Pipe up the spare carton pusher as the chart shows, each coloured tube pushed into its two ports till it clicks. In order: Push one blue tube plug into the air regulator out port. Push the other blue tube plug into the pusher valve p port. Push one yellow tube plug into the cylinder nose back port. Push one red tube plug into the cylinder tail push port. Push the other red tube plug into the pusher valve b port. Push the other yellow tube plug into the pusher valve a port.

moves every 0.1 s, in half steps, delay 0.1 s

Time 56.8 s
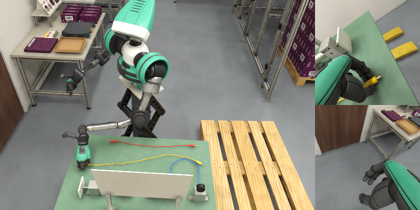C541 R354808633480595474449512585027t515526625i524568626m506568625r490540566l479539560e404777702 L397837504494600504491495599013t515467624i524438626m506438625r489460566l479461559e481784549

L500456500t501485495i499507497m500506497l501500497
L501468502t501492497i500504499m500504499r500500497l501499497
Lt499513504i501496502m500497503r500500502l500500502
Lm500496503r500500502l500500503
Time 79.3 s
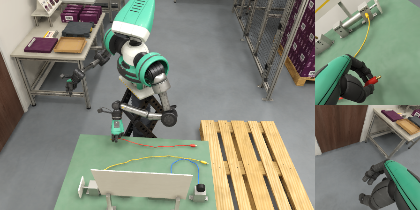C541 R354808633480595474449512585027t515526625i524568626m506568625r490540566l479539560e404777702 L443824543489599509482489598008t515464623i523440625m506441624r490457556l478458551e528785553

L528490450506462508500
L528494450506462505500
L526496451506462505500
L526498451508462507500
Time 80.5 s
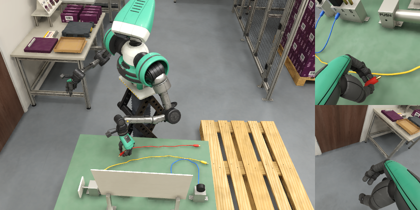C541 R354808633480595474449512585027t515526625i524568626m506568625r490540566l479539560e404777702 L459823513467594507421469553008t515464623i523440625m506441624r490457556l478458551e529787560

L527508453508462507500
L527510453508462507500
L526510451508462507500
L526512451506462505500
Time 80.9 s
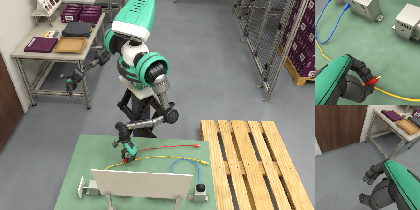C541 R354808633480595474449512585027t515526625i524568626m506568625r490540566l479539560e404777702 L464825504462592503413463532008t515464623i523441625m506441624r490457556l478458551e526788561

L526514454506464505500
L524514458506466505500
L516508468504474505500
L509504486
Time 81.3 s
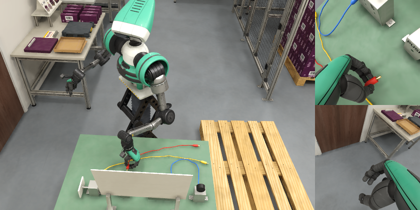C541 R354808633480595474449512585027t515526625i524568626m506568625r490540566l479539560e404777702 L469828494458591498410458506008t515464623i523441625m506441624r490457556l478458551e520790560

L503500498500496500500
hold
L500500500
L499500496
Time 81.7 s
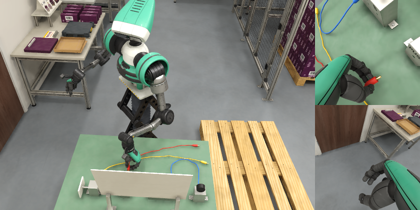C541 R354808633480595474449512585027t515526625i524568626m506568625r490540566l479539560e404777702 L469828494458591497409458504008t515464623i523441625m506441624r490457556l478458551e520790560

L499500478e500494483
L501500460e495492469
L499500444498500501500e488490459
L497500435
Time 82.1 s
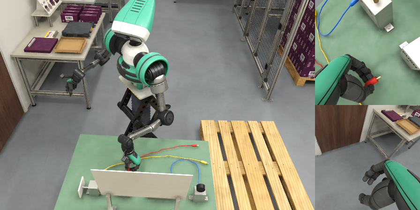C541 R354808633480595474449512585027t515526625i524568626m506568625r490540566l479539560e404777702 L469829487458590497409458504008t515464623i523441625m506441624r490457556l478458551e519788555

L498498437
L499498444
L498498457
L499500468
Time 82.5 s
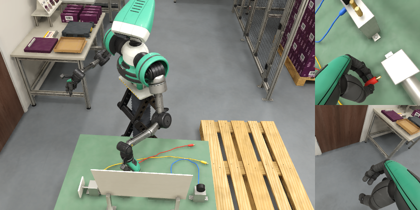C541 R354808633480595474449512585027t515526625i524568626m506568625r490540566l479539560e404777702 L468829475457590497410458505008t515464623i523441625m506441624r490457556l478458551e515786547

L500500483
hold
hold
hold
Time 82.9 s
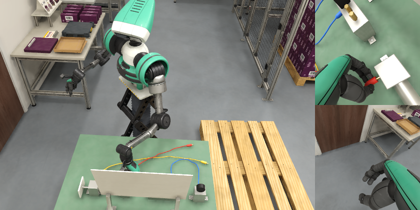C541 R354808633480595474449512585027t515526625i524568626m506568625r490540566l479539560e404777702 L468829473457590497410458505008t515464623i523441625m506441624r490457556l478458551e514785545

L499498498
L498498497500502500500
L498498494i499512496m499514493
L500498493
L500500493
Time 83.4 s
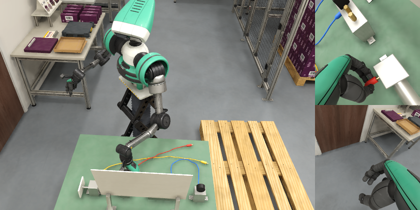C541 R354808633480595474449512585027t515526625i524568626m506568625r490540566l479539560e404777702 L468828472457590497410458506008t515464623i524441625m506441624r490457556l478458551e513785545

L500500493
L500498493
L500498493
hold
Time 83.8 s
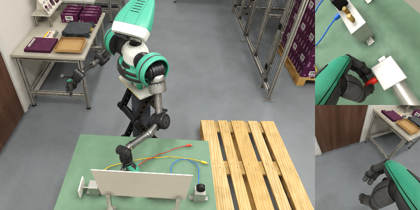C541 R354808633480595474449512585027t515526625i524568626m506568625r490540566l479539560e404777702 L468828471458590497410458505008t515464623i524441625m506441624r490457556l478458551e513784544

L498500494
hold
hold
L499498496
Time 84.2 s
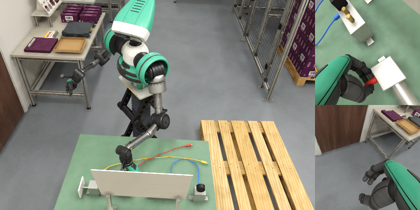C541 R354808633480595474449512585027t515526625i524568626m506568625r490540566l479539560e404777702 L468829471458591497410458505008t515464623i524441625m506441624r490457556l478458551e513784544

L498498494
L499498491
L499496488
L499498488
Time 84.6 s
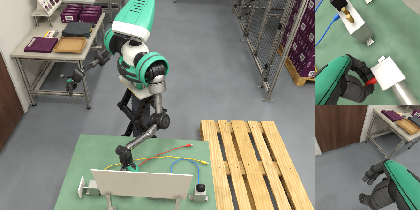C541 R354808633480595474449512585027t515526625i524568626m506568625r490540566l479539560e404777702 L468829470458591497410458505008t515464623i524441625m506441624r490457556l478458551e512784543

L499498488
L498498487
L498496487
L498498484
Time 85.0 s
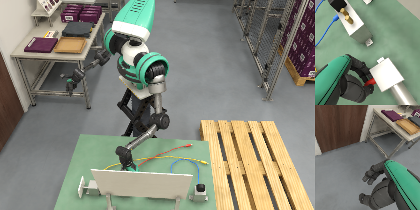C541 R354808633480594474449513585027t515526625i524568626m506568625r490540566l479539560e404777702 L468829470458591498409458505008t514464623i524441625m506441624r490457556l478458551e512784542

L498498484
L498498484
L497496482
Lt506475489i497512495
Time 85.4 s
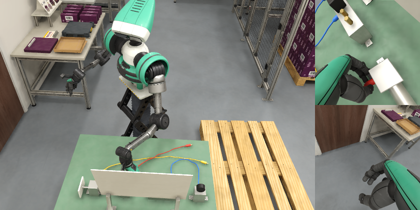C541 R354808634480594474449513585027t515526625i524568626m506568625r490540566l479539560e404777702 L468829469458591498409458505008t513464623i524441625m506441624r490457556l478458551e512783542

L497496482
L497498482
L497498482
L497498482t508475489
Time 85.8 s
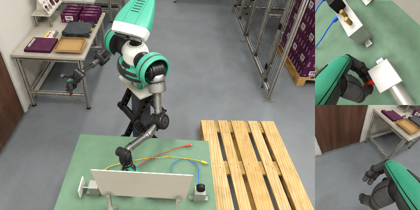C541 R354808634480594474449513585027t515526625i524568626m506568625r490540566l479539560e404777702 L468828468458591498409458505008t512464623i523441625m506441624r490457556l478458551e511783541

hold
L498496487
L499496486
L498496484
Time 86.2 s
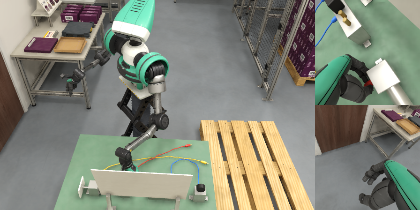C541 R354808634480594474449513585027t515526625i524568626m506568625r490540566l479539560e404777702 L468829468458591498409458505008t512464623i523441625m506441624r490457556l478458551e511783541

L498496484t509474489
hold
L499496488
L499498498
L499498506
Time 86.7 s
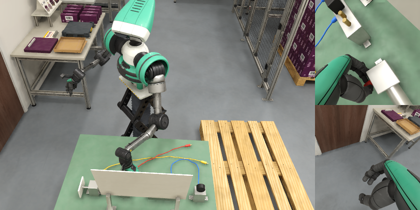C541 R354808633480594474449513585027t515526625i524568626m506568625r490540566l479539560e404777702 L468828468458591498409458505008t513464623i523441625m506441624r490457556l478458551e511783541

L500498510
L500498510
hold
hold
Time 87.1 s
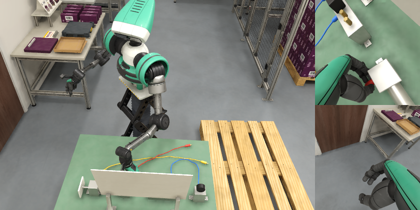C541 R354808633480595474449512585027t515526625i524568626m506568625r490540566l479539560e404777702 L468828469457590497410458506007t516464624i523441625m506442624r490457556l478458551e512784543

hold
L500500503
Lt503481493i499509497m499509496
Lt501493498i500503499m500503499
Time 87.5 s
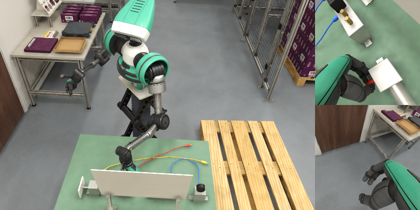C541 R354808633480595474449512585027t515526625i524568626m506568625r490540566l479539560e404777702 L468828469457590497410458506007t517464624i524441625m506443624r490457556l478458551e512784543

L500500500t500501500i500499500m500499500
Lt500501500i499499500m500498500
Lt500501500i499498500m500498500
Lt500502500i500498500m500498500
L500496500t500506500i500494500m500494500r500501501l500501501
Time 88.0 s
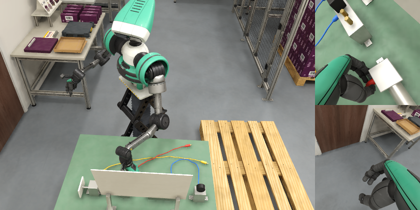C541 R354808633480595474449512585027t515526625i524568626m506568625r490540566l479539560e404777702 L468828469457590497410458506012t517467624i523439625m506440624r490457556l478458551e512784543

L504482505t499507500i500493500m500493501r501503503
L509464513t498506500i500495500r500502506l501502505
L514444527496508498500m500497501r500500505l501501503
L512432541492520496500r500500504l501501503e543498515
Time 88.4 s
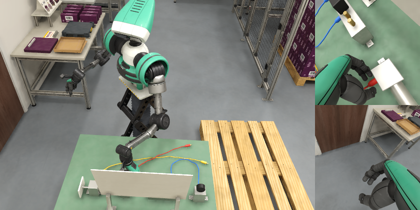C541 R354808633480595474449512585027t515526625i524568626m506568625r490540566l479539560e404777702 L469824471457590497410458506025t516473624i523432625m506434625r490460560l478460554e515784544

L505432554488528494500m500499500l501500504e550498521
L490440561485532493500r500500502e545498521
L469460570484534492500r500500502l500500503e534502520
L452476570484536492500r500500502e524500512
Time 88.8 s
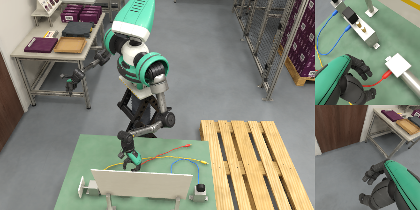C541 R354808633480595474449512585027t515526625i524568626m506568625r490540566l479539560e404777702 L469811482460592496411463527027t515474624i523432625m506433625r490460564l479461558e524784548

L440488566485536493500r500500502e512500506
L434494566485536493500
L433498564485534493500
L433498564485534493500
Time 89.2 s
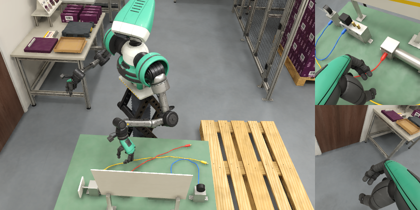C541 R354808633480595474449512585027t515526625i524568626m506568625r490540566l479539560e404777702 L457808496465593494419472552027t515474624i523432625m506432625r490460566l478461559e525784549

L433498564485534493500
L434498563485534493500e482498486
L440498556487532492500
L448500548488528494500
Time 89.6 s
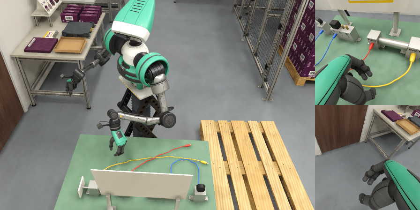C541 R354808633480595474449512585027t515526625i524568626m506568625r490540566l479539560e404777702 L445808507467594492431482570027t515474624i523432625m506432625r490460566l478461559e522784548

L467500529493518498500
L487500512
hold
hold
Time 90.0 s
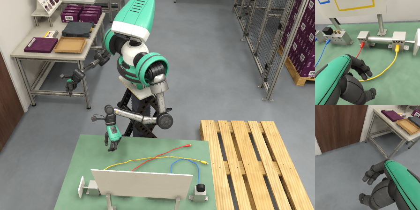C541 R354808633480595474449512585027t515526625i524568626m506568625r490540566l479539560e404777702 L438808514469595491440488579027t515474624i523432625m506432625r490460566l478461559e519784546

hold
B499501503
B498503513
B496505528
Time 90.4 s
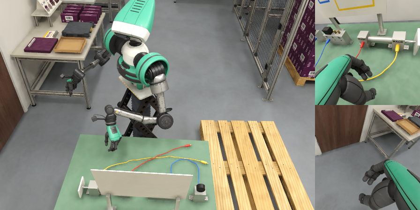C541 R354808632480595474448512585027t515526625i524568626m506568625r490540566l479539560e403777701 L439808513469595491440488579027t515474624i523432625m506432625r490460566l478461559e521784547

B494508544
B491511557
B490513567
B488513574
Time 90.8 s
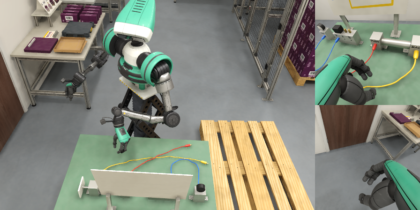C541 R358808615484595472438513577027t515526625i524568626m506568625r490540566l479539560e398777688 L458808508471595487430488570027t515474624i523432625m506432625r490460566l478461559e537784553

B488514577
B488514577
B489513573
B489512566
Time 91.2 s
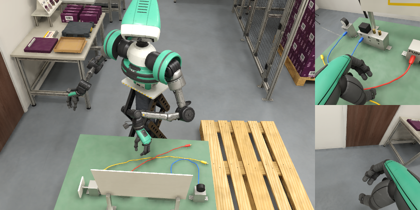C541 R371808589490595469423512562027t515526625i524568626m506568625r490540566l479539560e394777669 L492808506474595481417488554027t515474624i523432625m506432625r490460566l478461559e559784567

B491511555
B494508542
B496505527
B498502513
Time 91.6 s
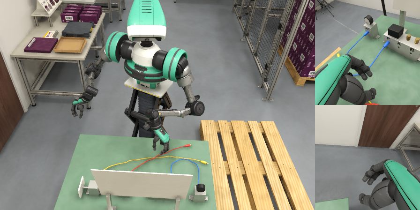C541 R382807575494595468415512551027t515526625i524568626m506568625r490540566l479539560e394777659 L513808509476595478410487542027t515474624i523432625m506432625r490460566l478461559e569784575

B499503511
B500505522
B499509538
B498512551
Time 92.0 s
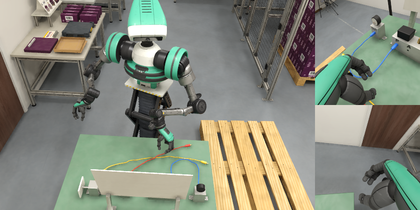C541 R387808568497594467412513546027t515526625i524568626m506568625r490540566l479539560e394777651 L521808510478595476408488536027t515474624i523432625m506432625r490460566l478461559e575784581

B497516562
B497517571
B496518576
B496518577
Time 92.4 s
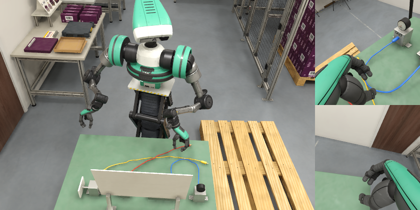C541 R403808551501595467406512532027t515526625i524568626m506568625r490540566l479539560e396777636 L545808514482595473403488522027t515474624i523432625m506432625r490460566l478461559e585784592

B496518575
B497516570
B497514560
B498512548
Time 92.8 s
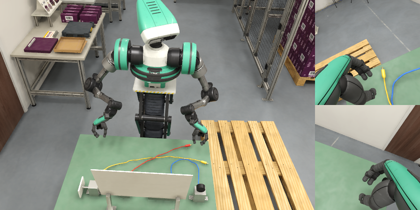C541 R430808531509595469401512510027t515526625i524568626m506568625r490540566l479539560e406777610 L577808528488595470401488499027t515474624i523432625m506432625r490460566l478461559e599784615

B499508533
B500504518
B500502510
B501504516
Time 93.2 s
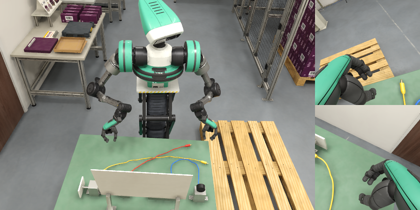C541 R441808526511595469401512501027t515526625i524568626m506568625r490540566l479539560e409777604 L587808535491595469401487491027t515474624i523432625m506432625r490460566l478461559e602784621

B502507531
B504511546
B505514558
B505516568
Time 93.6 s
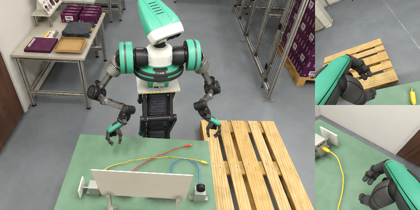C541 R451808520514594470401513494027t515526625i524568626m506568625r490540566l479539560e413777596 L596807540494595468402488483027t515474624i523432625m506432625r490460566l478461559e604784627

B505517575
B505517577
B505517576
B505516572
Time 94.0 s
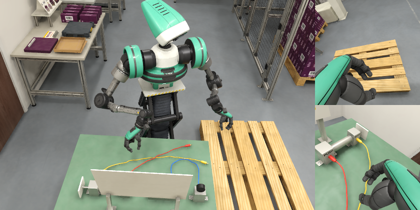C541 R485808508520595474405512471027t515526625i524568626m506568625r490540566l479539560e433777571 L621808561501595468409488461027t515474624i523432625m506432625r490460566l478461559e609784650

B505515564
B504512553
B503509539
B502505524
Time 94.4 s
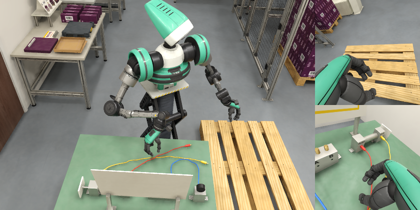C541 R511808504524595478411512456027t515526625i524568626m506568625r490540566l479539560e447777559 L637808580506595468416487446027t515474624i523432625m506432625r490460566l478461559e610784664

hold
hold
hold
hold
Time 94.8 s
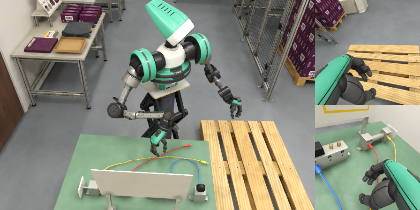C541 R515808504525595479413512453027t515526625i524568626m506568625r490540566l479539560e449777557 L638808583507595468418488444027t515474624i523432625m506432625r490460566l478461559e609784665

hold
R516508518497486502500
R529516536492470503500
R537520547491462504500
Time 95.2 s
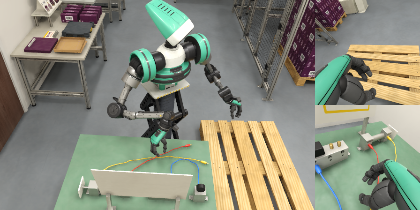C541 R517809506525595479415511448027t515526625i524568626m506568625r490540566l479539560e448777558 L639808583507595468418488444027t515474624i523432625m506432625r490460566l478461559e610784665

R537520547491462504500
R540520548491462504500
R539522546491462504500
R539522546489462505500e493494498
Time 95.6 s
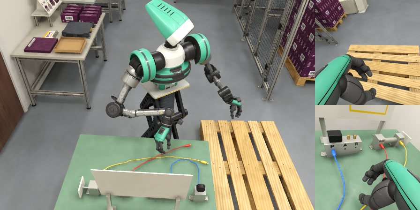C541 R525813516527594479432504427027t515526625i524568626m506568625r490540566l479539560e446777560 L638808583507595468418488444027t515474624i523432625m506432625r490460566l478461559e610784665

R539522546489462505500
R539520546491462504500
R539520546494462505500
R537520547491462504500
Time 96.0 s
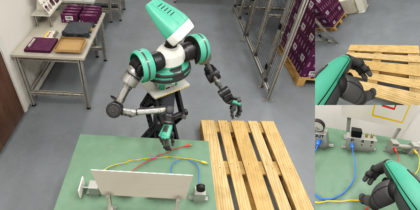C541 R533817525529594480454496411027t515526625i524568626m506568625r490540566l479539560e445777560 L638808583507595468418488444027t515474624i523432625m506432625r490460566l478461559e610784665

R539520546491462504500
R539522546491462504500
R539522546491460504500
R539522546491460504500e505500496
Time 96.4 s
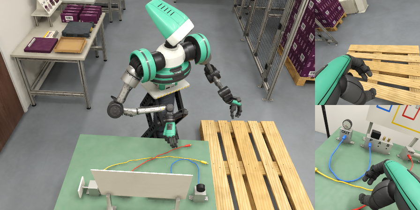C541 R540821533530594482476489404027t515526625i524568626m506568625r490540566l479539560e446777560 L638808583507595468418488444027t515474624i523432625m506432625r490460566l478461559e610784665

R537520544491462504500e508502494
R537520544491462504500e509504496
R537520544491462504500e510506497
R536518543491464504500e510504497
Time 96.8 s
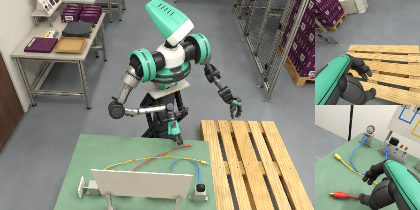C541 R549826544532594484507481402027t515526625i524568626m506568625r490540566l479539560e448779560 L638808583507595468418488444027t515474624i523432625m506432625r490460566l478461559e610785665

R531516539492470503500
R518510524497482502500
hold
R500500500500498500500
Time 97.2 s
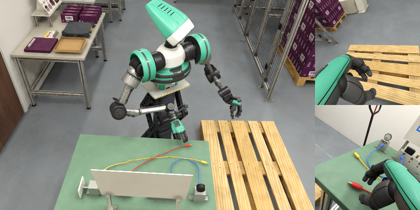C541 R554829550532594485524477406027t515526625i524568626m506568625r490540566l479539560e450779560 L638808583507595468418488444027t515474624i523432625m506432625r490460566l478461559e610784665

hold
hold
R509504489508500511500
R521510477517500523500
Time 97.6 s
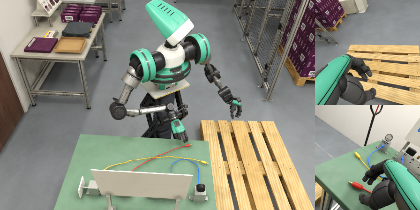C541 R554829550530595487525479406027t515526625i524568626m506568625r490540566l479539560e451779559 L638808583507595468418488444027t515474624i523432625m506432625r490460566l478461559e610784665

R526514471520500527500
R524516475520500527500
R517522480520500527500
R514526485519500526500
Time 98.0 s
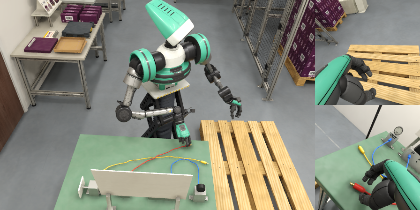C541 R558833545511599501528498404027t515526625i524568626m506568625r490540566l479539560e461782556 L639808583507595468418488444027t515474624i523432625m506432625r490460566l478461559e610784665

R507528492512500516500
R503528498e515502497
R500524500
R500518500500500500500
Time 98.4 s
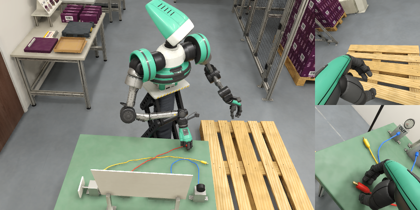C541 R559838544504600506528505404026t515526625i523567625m506566624r490540566l479539560e465783555 L638808583507595468418488444027t515474624i523432625m506432625r490460566l478461559e610784665

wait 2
Rm500503502
R497514502i501503501
Rm500504502
Rt500507499i501497500m500498501
Rm500497501
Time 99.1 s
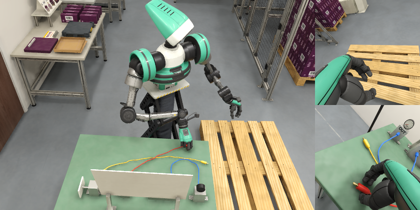C541 R559838544505600505528504404025t515526625i523566625m506566624r490540566l479539560e465783556 L638808583507595468418488444027t515474624i523432625m506432625r490460566l478461559e610784665

hold
Rt500503500i500497501m500497501
Rt501502499i499500500m500501500l500500499
Rt501510497i499496499m500497499r500500498l500501498
